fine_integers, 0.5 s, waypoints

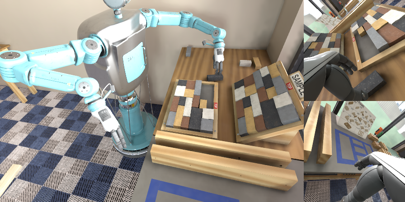R 380 -475 164, 0 0 -100, 91 -42 0, 96, tips 15 -12 123, 21 106 124, 4 106 125. L 564 289 65, 0 0 -100, -51 86 0, 57, tips 15 -11 124, 21 -83 125, 5 -83 125. Base. Camera 763 -730 715, -44 60 -67, 85 51 -10
38008,-47468,16376,26456,16855,-23,9600,1502,-1201,12308,2122,10563,12425,404,10632,12533,56387,28881,6473,8316,-30266,29,5721,1526,-1083,12402,2139,-8306,12521,455,-8303,12522,0,0,0

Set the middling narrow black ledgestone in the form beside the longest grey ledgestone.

38018,-47462,16375,26456,16853,-24,9600,1500,-1198,12309,2123,10560,12426,403,10630,12534,56511,29269,6423,7905,-30429,7,5751,1540,-1056,12401,2133,-8292,12516,451,-8323,12525,12,6,-1
